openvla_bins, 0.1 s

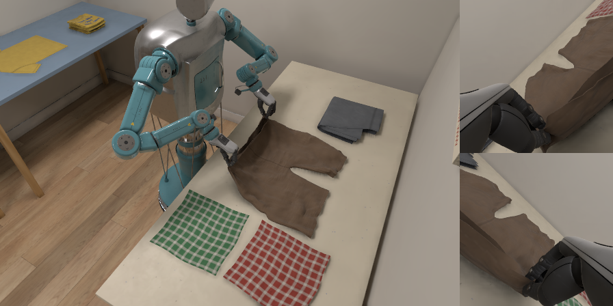R 2 36 1328, 9 74 67, 87 27 -42, 0, tips 16 36 124, 22 49 125, 5 46 125. L 174 -174 1542, 10 74 66, -86 -27 43, 0, tips 16 -35 124, 21 -46 124, 3 -43 123. Base. Camera 1852, 0 -71 -71

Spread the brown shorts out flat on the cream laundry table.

122 130 134 129 125 131 0 128 128 128 128 128 128 128 128 128 122 130 134 130 126 130 0 128 128 128 128 128 128 128 128 128 128 128 128
